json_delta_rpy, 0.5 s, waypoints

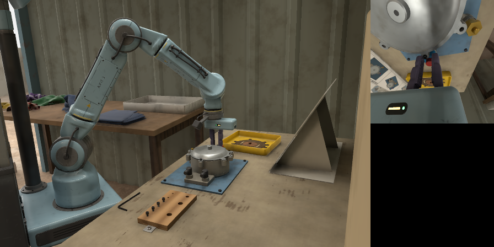R 503 -186 82, 1 -1 -100, -51 86 -1, 17. Base. Camera -102 -985 405, 51 83 -24, 85 -53 -4

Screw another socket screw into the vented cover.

{"arm": {"position": {"x": 9.5, "y": -12.4, "z": 0.5}, "rotation": {"roll": 0.5, "pitch": 0.3, "yaw": -0.2}, "grip": 0.16}, "base": {"forward": -0.1, "left": 0.1, "turn_left": 0.1}}
